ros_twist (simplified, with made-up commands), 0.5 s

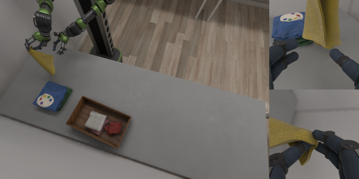R 560 -91 1135, 71 -63 -31, 24 -20 95, 0, tips 0 -10 146, 12 5 147, -12 7 148. L 454 -35 994, 88 -26 -39, -34 -93 -12, 50, tips 0 34 146, 12 -33 147, -12 -33 147. Base. Camera 887 732 1835, -33 -9 -94, -28 96 1

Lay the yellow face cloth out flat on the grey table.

right_twist: {linear: {x: 0.014, y: -0.004, z: -0.001}, angular: {x: 0.00, y: 0.00, z: -0.24}}
right_gripper: {position: 0.000}
right_thumb: {thumb_x: 0.000, thumb_y: 0.000, thumb_z: 0.000}
right_index: {index_x: 0.000, index_y: 0.000, index_z: 0.000}
right_middle: {middle_x: 0.000, middle_y: 0.000, middle_z: 0.000}
left_twist: {linear: {x: 0.023, y: -0.024, z: 0.006}, angular: {x: 0.07, y: 0.03, z: 0.13}}
left_gripper: {position: 0.050}
left_thumb: {thumb_x: 0.000, thumb_y: 0.000, thumb_z: 0.000}
left_index: {index_x: 0.000, index_y: 0.000, index_z: 0.000}
left_middle: {middle_x: 0.000, middle_y: 0.000, middle_z: 0.000}
cmd_vel: {linear: {x: 0.000, y: 0.000}, angular: {z: 0.000}}
